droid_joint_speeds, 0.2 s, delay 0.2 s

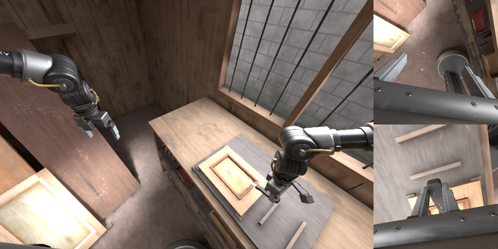R joints 91 43 -122 123 -73 -8 130, 360 -334 145, -17 -13 -98, -61 80 0, 25. L joints -51 139 30 109 -51 18 148, 495 393 301, 0 0 -100, 0 -100 0, 110. Torso joints 909. Base. Camera 131 7 758, 71 6 -70, 8 -100 0

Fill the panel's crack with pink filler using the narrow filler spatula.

[-0.05, -0.21, 0.07, -0.23, -0.01, 0.08, -0.05, 1.00, 0.00, 0.00, 0.00, 0.01, 0.00, 0.00, 0.01, 0.00, 0.000, 0.000, 0.000, 0.00]
